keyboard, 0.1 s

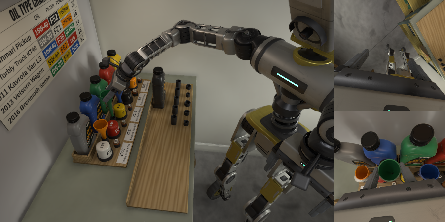R -259 605 734, -64 76 -5, -6 1 100, 56. L 278 457 233, 0 100 0, -50 0 86, 110. Base. Camera 812, 0 69 72, 100 0 0

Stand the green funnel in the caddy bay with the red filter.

R> f3 x4
